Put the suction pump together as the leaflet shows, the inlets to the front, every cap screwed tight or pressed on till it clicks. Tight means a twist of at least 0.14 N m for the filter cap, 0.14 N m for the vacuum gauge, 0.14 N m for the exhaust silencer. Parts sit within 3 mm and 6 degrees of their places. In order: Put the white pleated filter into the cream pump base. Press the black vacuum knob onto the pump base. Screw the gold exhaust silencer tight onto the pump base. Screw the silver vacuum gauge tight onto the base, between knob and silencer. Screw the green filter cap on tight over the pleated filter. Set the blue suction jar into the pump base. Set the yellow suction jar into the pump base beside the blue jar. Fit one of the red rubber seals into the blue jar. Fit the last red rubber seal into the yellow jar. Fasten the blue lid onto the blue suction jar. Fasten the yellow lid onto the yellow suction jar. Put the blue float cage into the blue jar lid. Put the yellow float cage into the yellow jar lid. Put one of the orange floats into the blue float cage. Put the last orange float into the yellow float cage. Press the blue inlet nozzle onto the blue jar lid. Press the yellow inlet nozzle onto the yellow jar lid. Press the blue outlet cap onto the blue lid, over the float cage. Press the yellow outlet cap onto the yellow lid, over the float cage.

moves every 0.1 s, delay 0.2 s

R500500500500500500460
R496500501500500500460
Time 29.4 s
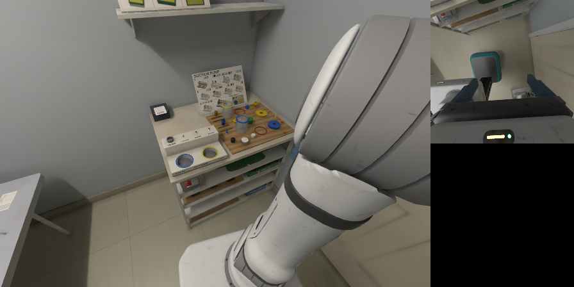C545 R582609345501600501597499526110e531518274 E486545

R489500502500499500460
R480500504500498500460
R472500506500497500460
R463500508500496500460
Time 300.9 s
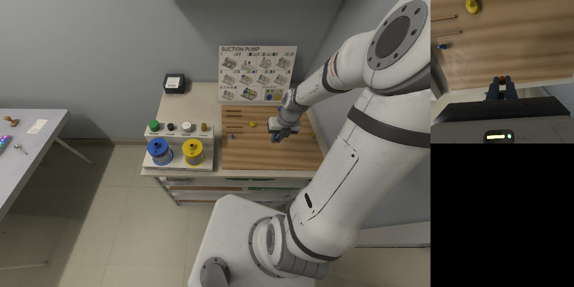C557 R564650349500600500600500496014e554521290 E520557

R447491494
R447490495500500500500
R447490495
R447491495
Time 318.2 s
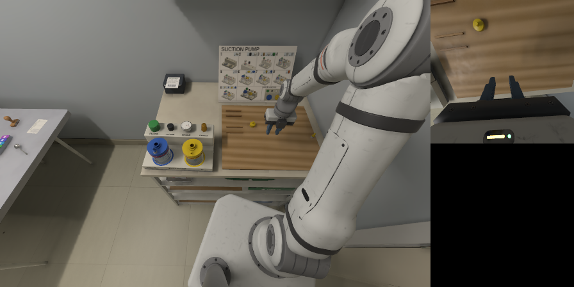C557 R568652361500600500600500496030e557526299 E520557

R552511512
R552511511
R551512511
R550512512
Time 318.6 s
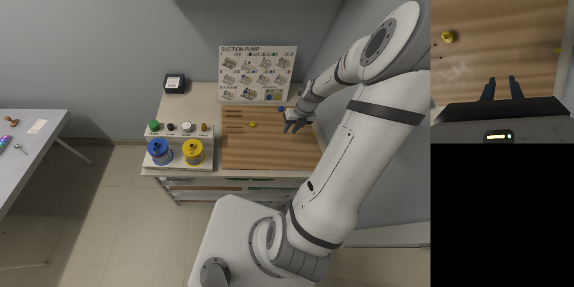C557 R593657367499600500600501495030e571533307 E520557

R549511512
R547511510
R541510508
R533508507
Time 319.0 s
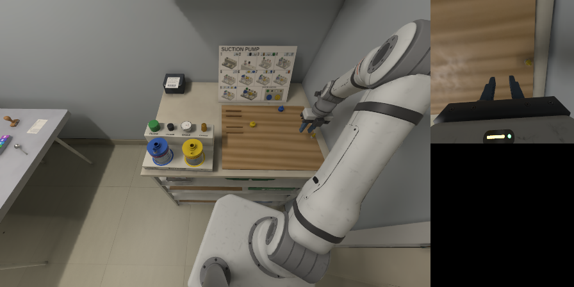C557 R612661372499600500600501495030e581540311 E520557

R524505506
R516503504
R507501501
R502500500
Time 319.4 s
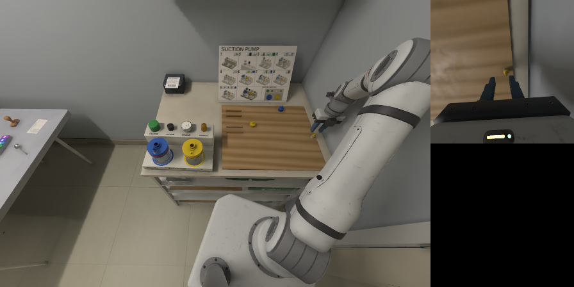C557 R628665375500600500600500495030e590548315 E520557

hold
hold
hold
R499505499
R499512499
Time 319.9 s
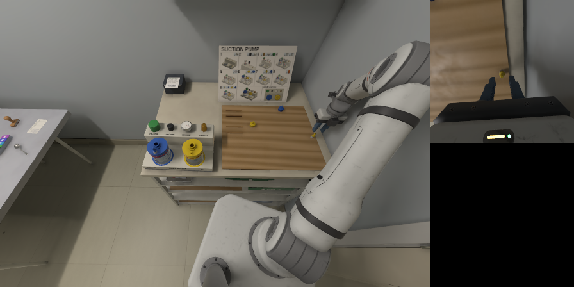C557 R629665375500600500600500495030e590548315 E520557

R500517499
R500519499
R500518499
R500516499
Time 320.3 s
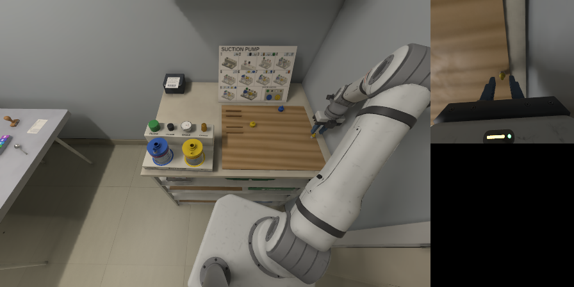C557 R629671375500600500600500495030e592551317 E520557

R500513499
R500509500
R500504500
R500501500
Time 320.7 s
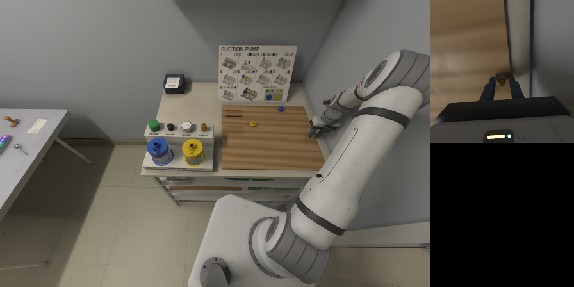C557 R629677375500600500600500495030e593554319 E520557

R500500500500500500470
hold
hold
hold
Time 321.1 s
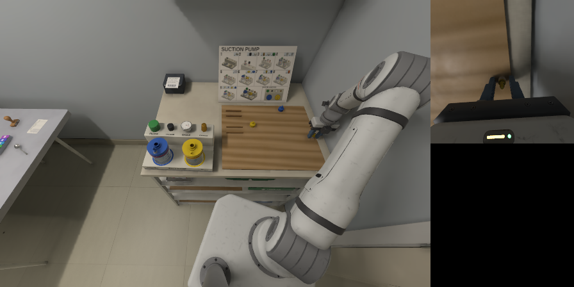C557 R629678375500600500600500495030e593555320 E520557

hold
hold
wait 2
R500493499
R498486499
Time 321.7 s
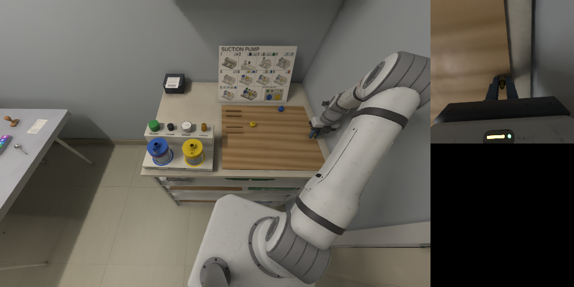C557 R629678375500600500600500495015e593555320 E520557

R491480498
R482477495
R469479491
R459482489
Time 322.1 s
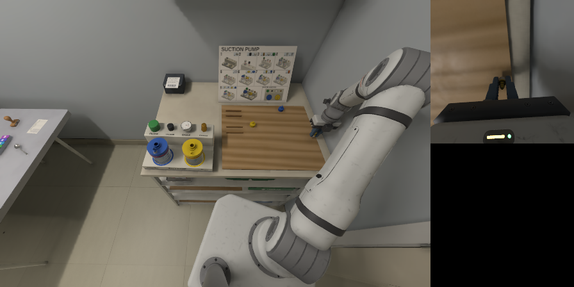C557 R628673374500600500600500495015e591551318 E520557

R454484487
R452484487
R451484487
R451485487
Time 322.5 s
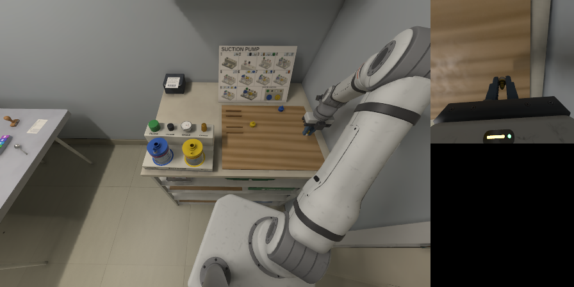C557 R609664369500600500600500495015e577538310 E520557

R451486486
R451486486
R451487487
R451488487
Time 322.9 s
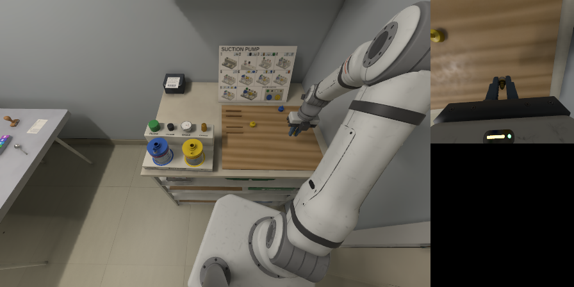C557 R590658364500600500600500495015e568531305 E520557

R451489486499501500500
R451490486
R450490486
R450490487
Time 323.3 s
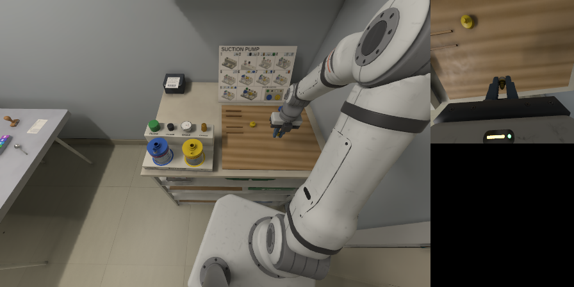C557 R568653358501600500600499494015e557525297 E520557

R451491487
R451491487
R450491487
R450491487
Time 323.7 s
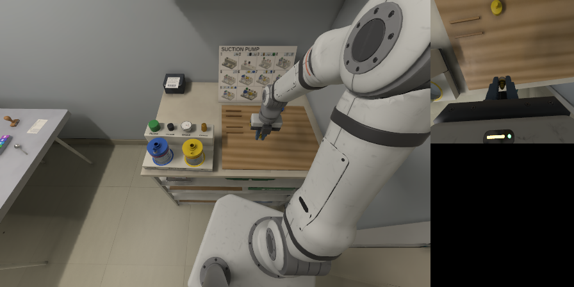C557 R547649351501600500600499494015e548521290 E520557

R450491487
R450491487
R450491487
R449491488
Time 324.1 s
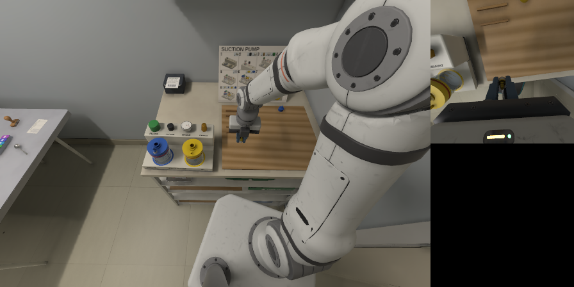C557 R522645344501600500600499494015e539519282 E520557

R449491488
R450492488500500500500
R451492488
R453492488
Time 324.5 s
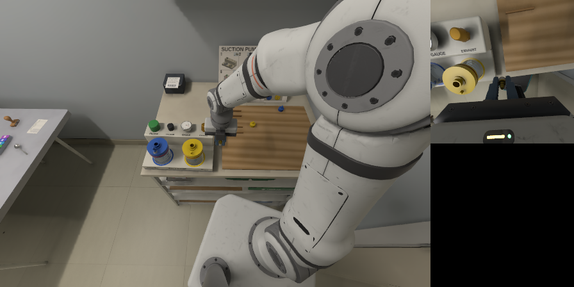C557 R500641338501600500600499494015e532519279 E520557

R459493490
R467494493
R477496495500500501500
R485497496
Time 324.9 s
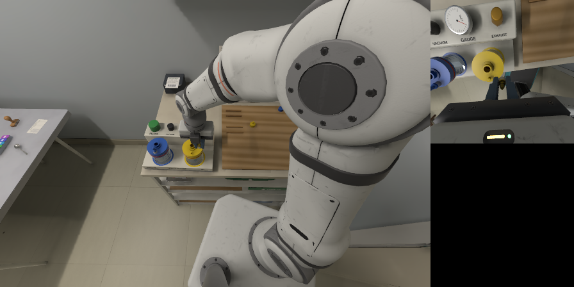C557 R483638333501600500600499494015e528520278 E520557

R492498498
hold
hold
hold
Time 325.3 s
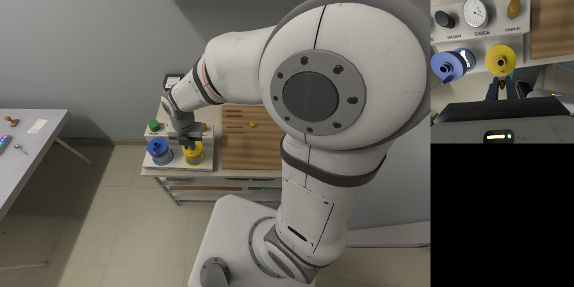C557 R476636331500600500600500494015e525520278 E520557

hold
R500507501
R500513501
R500516501
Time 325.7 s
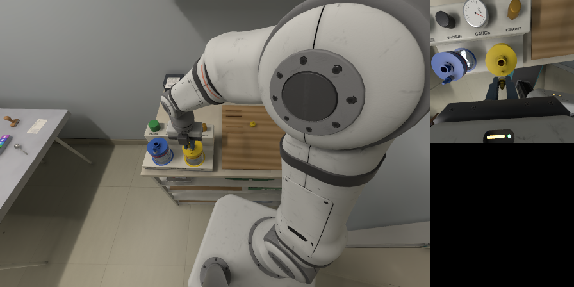C557 R476638332500600500600500494015e524520279 E520557

R500515500
R501513500
R500510500
R500505500
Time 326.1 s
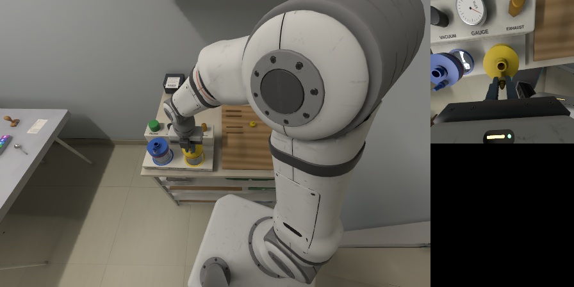C557 R476644332500600500600500494015e522522281 E520557

R500502500
R500501500
hold
R500501500
R500503500
R500505500
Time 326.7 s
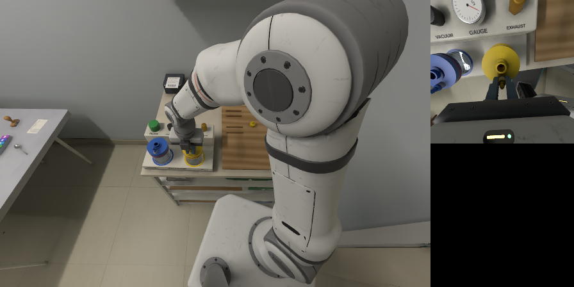C557 R476645332500600500600500494015e521523283 E520557

R500506500
R500506500
R500507500
R500507500
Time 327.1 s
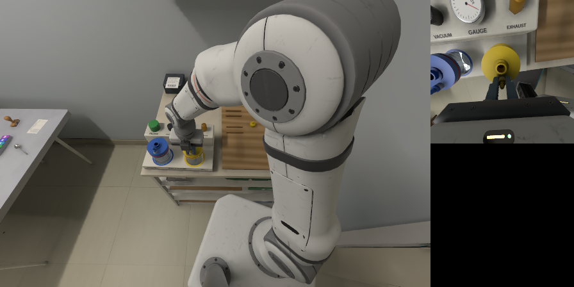C557 R476647332500600500600500494015e520523283 E520557

R500505500
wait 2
R500503500
R500502499500500500515
hold
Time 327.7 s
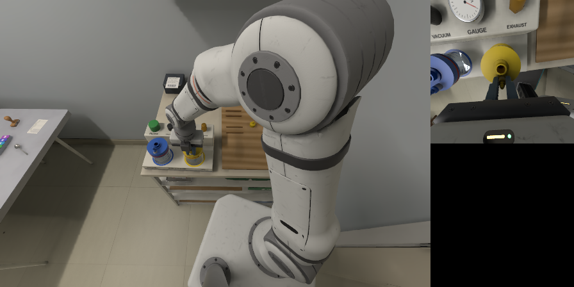C557 R476648332500600500600500494015e520523284 E520557

R500501500
hold
hold
hold
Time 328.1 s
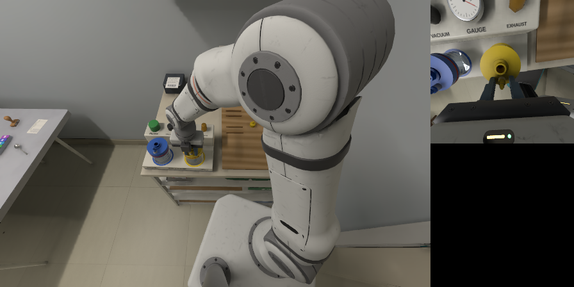C557 R476648332500600500600500494030e520523283 E520557

R500493500
R501484500500500500515
R503476502
R508472506
R522479516
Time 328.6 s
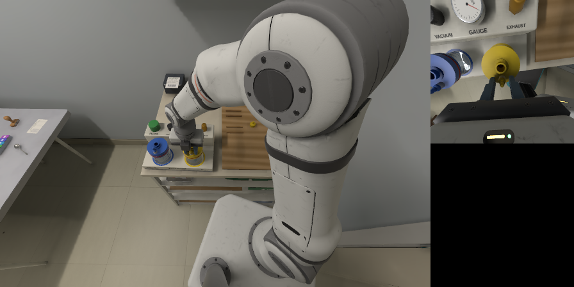C557 R476645331500600500600500494030e522522282 E520557

R535490526
R542500532
R543504533500499500500
R544507533
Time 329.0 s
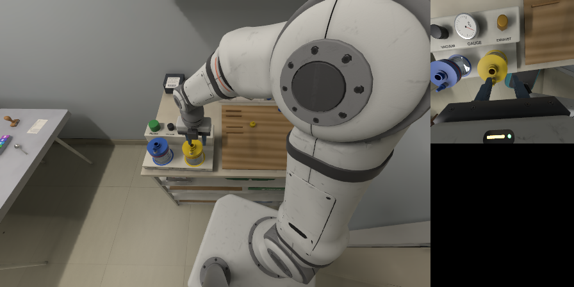C557 R487636340499600500600501494045e530520281 E520557

R544508533
R543510533500499499500
R543510532
R544510532
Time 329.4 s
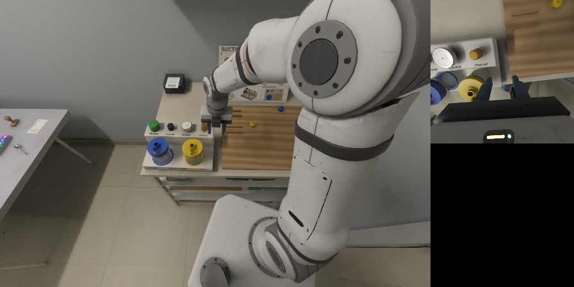C557 R504639353499600500600501495045e533521287 E520557

R544511533
R543511533
R543511533
R543511532501499500500
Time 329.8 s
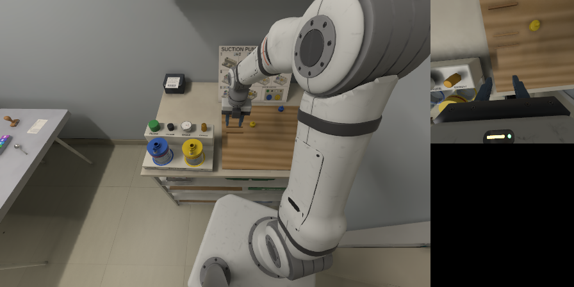C557 R525643369500600499600500495045e540527301 E520557

R543512532
R543512533
R543512533
R543512532500499499500
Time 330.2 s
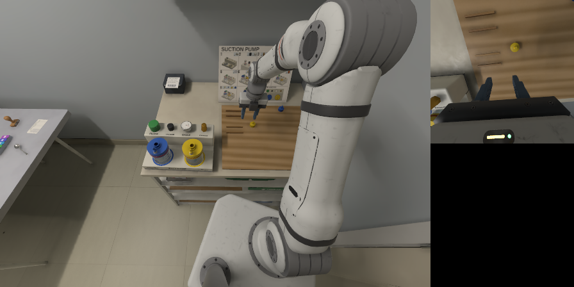C557 R544648383499600500600501496045e548534312 E520557

R543513532
R542513532
R542513532
R542514532
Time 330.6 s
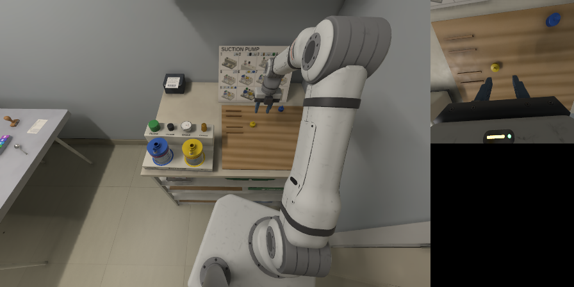C557 R563654398500600499600500497045e557544323 E520557

R542515531501499500500
R541515531
R540514530
R534512526
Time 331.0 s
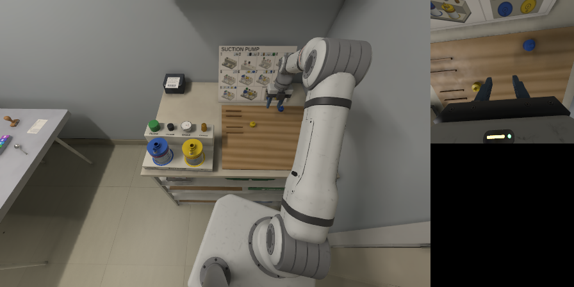C557 R581660412500600500600500498045e566558334 E520557

R528510521
R520507515
R513504510
R506502505
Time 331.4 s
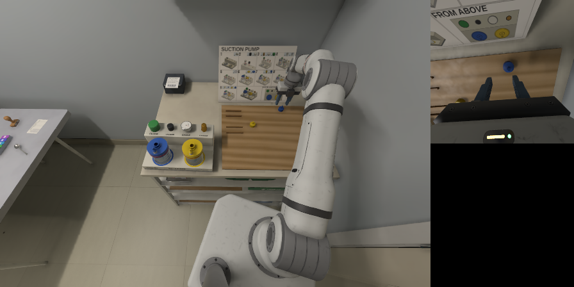C557 R595665422500600500600500498045e573572340 E520557

hold
hold
hold
hold
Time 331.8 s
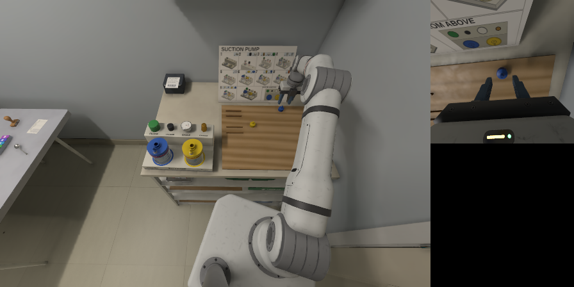C557 R598666424500600500600500498045e574574341 E520557

R500505499
R500511499
R500516499
R500518499
R499518499
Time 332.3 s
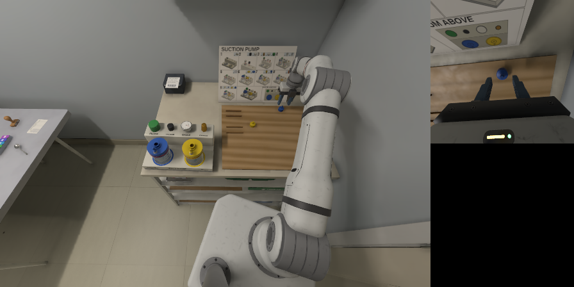C557 R598668424500600500600500498045e574575341 E520557

R500515500
R500512500
R500509500
hold
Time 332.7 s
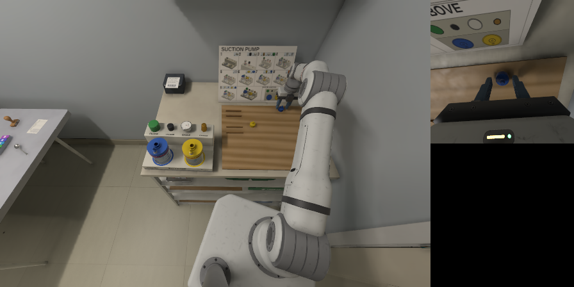C557 R598675424500600500600500498045e574579342 E520557

R500501500
R500500499500500500460
R500500499500500500460
R500499500500500500460
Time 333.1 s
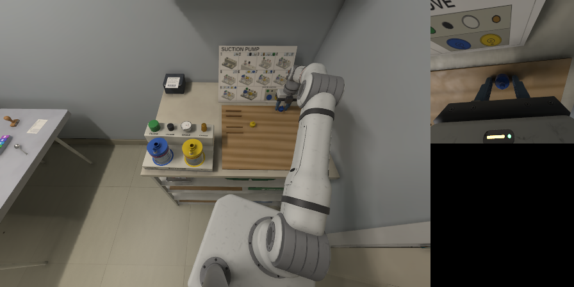C557 R598678424500600500600500498045e575580343 E520557

R500499500500500500465
hold
hold
hold
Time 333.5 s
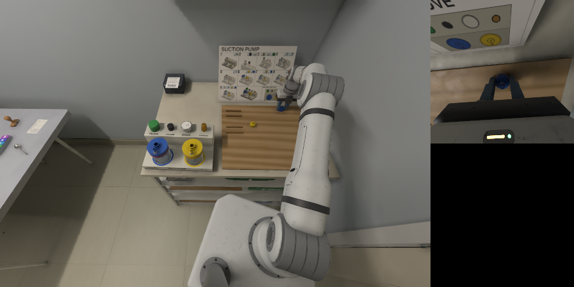C557 R598678424500600500600500498030e575580343 E520557

hold
R500492500
R498485499
R490479495
R481477490
R469478484
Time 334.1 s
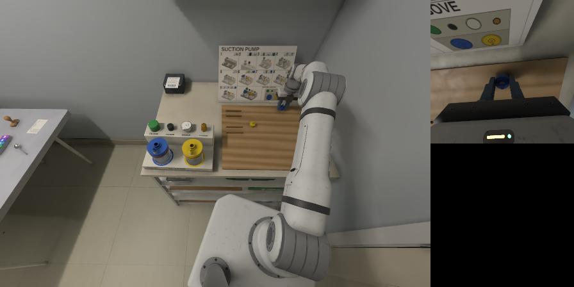C557 R597675424500600500600500498030e574578342 E520557

R459481478
R454483476
R453483476
R454483476
